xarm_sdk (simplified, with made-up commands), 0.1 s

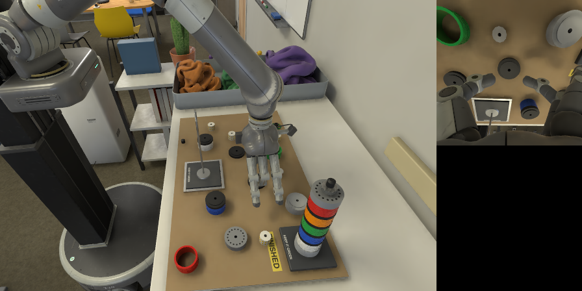R 659 -268 62, 0 -4 -100, 1 -100 4, 53, tips 0 -39 162, 30 125 157, 0 37 164, -30 122 159. Base. Camera 520 -766 626, 4 75 -67, 99 -10 -5
arm.set_servo_cartesian([659.2, -268.0, 61.6, 177.7, 0.1, 0.5])
arm.set_gripper_position(296)
arm.move_thumb(0.0, -39.2, 162.1)
arm.move_index(30.3, 124.8, 156.8)
arm.move_middle(0.0, 37.2, 163.5)
arm.move_ring(-30.3, 122.1, 159.4)
base.move(0.0, 0.0, 0.0)

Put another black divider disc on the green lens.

arm.set_servo_cartesian([659.8, -269.4, 39.5, 177.7, 0.1, 0.5])
arm.set_gripper_position(298)
arm.move_thumb(0.0, -39.3, 162.0)
arm.move_index(30.3, 124.7, 156.9)
arm.move_middle(0.0, 37.3, 163.4)
arm.move_ring(-30.3, 125.6, 155.9)
base.move(-0.1, 0.0, 0.0)
